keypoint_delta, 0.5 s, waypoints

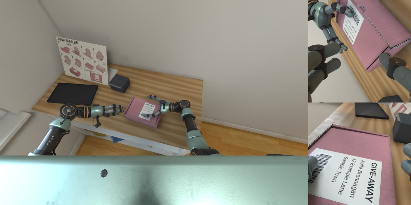R -40 675 365, -95 25 17, 13 -16 98, 111, tips 0 -65 146, 12 63 146, -12 63 147. L -207 612 294, 78 56 29, -58 82 -1, 50, tips 0 34 146, 12 -33 147, -12 -33 147. Base. Head 0 60. Camera 770, 0 86 50, 100 0 0

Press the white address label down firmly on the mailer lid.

R501511500500501505499502496t500500500i500500500m500499500 L500501500503496500498503500t500500500i500500500m500500500 B500500500
